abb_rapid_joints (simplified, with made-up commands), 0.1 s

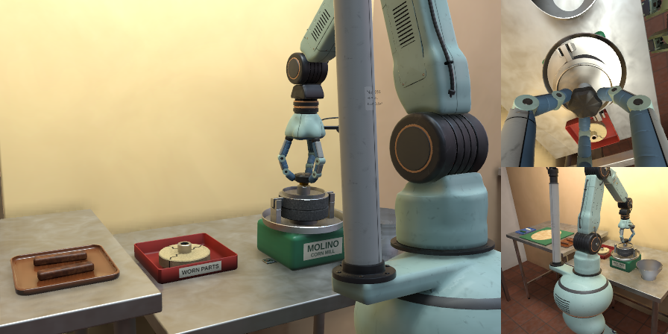R joints -2 5 123 0 44 -124, 359 13 1003, -1 0 -100, -59 80 0, 41, tips 0 -28 145, 25 14 146, -24 14 146. Torso joints 275. Base. Camera -623 664 1232, 87 -45 -18, -46 -89 1
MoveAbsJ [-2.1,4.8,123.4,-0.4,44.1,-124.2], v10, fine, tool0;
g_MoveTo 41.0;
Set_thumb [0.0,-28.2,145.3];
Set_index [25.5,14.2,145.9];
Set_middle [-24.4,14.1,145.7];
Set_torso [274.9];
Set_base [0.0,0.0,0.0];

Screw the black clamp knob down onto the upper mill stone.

MoveAbsJ [-2.3,4.8,123.3,-0.8,44.5,-95.6], v20, fine, tool0;
g_MoveTo 26.0;
Set_thumb [0.0,-3.3,133.4];
Set_index [-7.3,-4.0,124.8];
Set_middle [8.2,-4.0,124.7];
Set_base [-0.1,-0.1,0.0];
